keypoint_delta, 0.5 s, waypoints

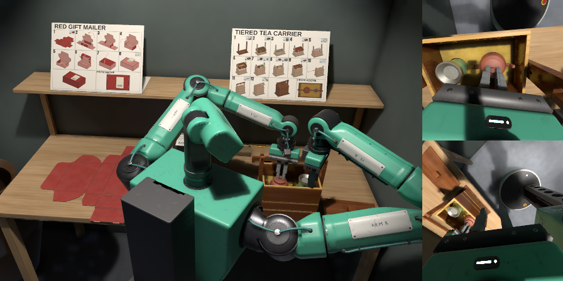R 330 730 888, 1 100 1, -51 1 -86, 30. L 284 893 1116, -5 99 -15, -95 0 32, 12. Base. Camera 1868, 1 55 84, 100 -1 0

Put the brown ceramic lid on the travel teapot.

R500500500500500500500500500 L499501500483500506517500495 B500500500
